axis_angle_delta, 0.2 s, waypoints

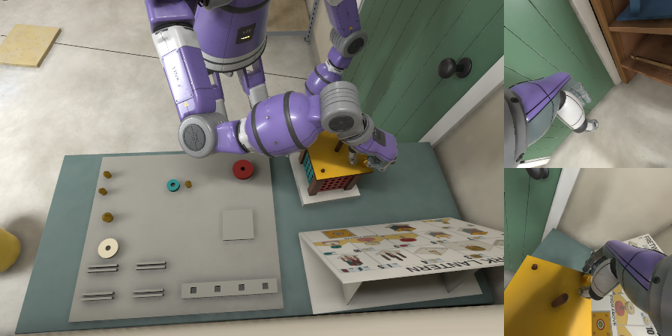R 507 92 991, 3 4 -100, 54 84 5, 31, tips 15 22 124, 24 67 125, 6 67 125, -10 40 65. L 168 302 471, -5 -6 -100, -64 -77 8, 40, tips 15 -19 124, 21 -74 125, 4 -74 125, -12 -75 122. Base. Camera 682 -299 1572, -41 22 -89, 43 90 2

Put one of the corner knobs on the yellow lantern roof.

right position: 0.0 0.0 0.9; rotation: 0.91 -0.42 0.02 2.7; gripper: 2.8; thumb: 0.0 0.3 0.0; index: 0.0 0.0 0.0; middle: 0.0 0.0 0.0; ring: 0.0 0.0 0.0
left position: 0.0 0.0 0.0; gripper: 4.0; thumb: 0.0 0.0 0.0; middle: 0.0 0.0 0.0; ring: 0.0 0.0 0.0
base: 0.0 0.0 0.0
